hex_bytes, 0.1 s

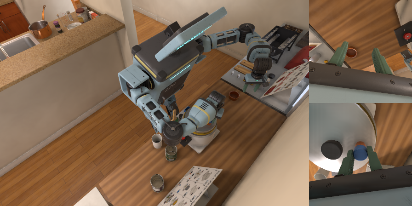R 274 967 605, 0 100 0, 90 0 -44, 30. L 544 899 777, 0 100 0, -100 0 4, 56. Base. Camera 1209, -5 79 62, 100 7 0

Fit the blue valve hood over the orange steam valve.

7FF8007E7800800800FFE8008008008008008007DE800800800
